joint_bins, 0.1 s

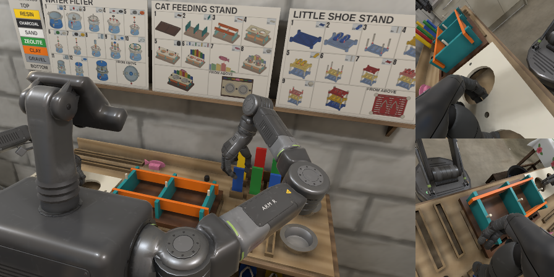R joints 101 40 -76 74 108 -104 -81, 531 -246 960, 14 -25 -96, -48 83 -29, 28, tips 15 25 125, 24 68 125, 6 68 126, -10 40 66, -21 39 59. L joints 83 71 -79 85 122 -79 -81, 458 368 826, 0 0 -100, 0 100 0, 51, tips 15 -13 124, 23 -78 125, 6 -79 126, -9 -40 61, -20 -39 56. Torso joints 201. Base. Camera -284 -342 1510, 86 22 -47, 26 -96 3

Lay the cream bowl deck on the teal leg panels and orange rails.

128 128 128 128 128 128 128 75 128 128 128 128 128 128 128 128 128 128 128 128 128 128 128 128 128 129 128 128 127 129 95 128 128 128 128 128 128 128 128 128 128 128 128 128 128 127 128 128 128 128
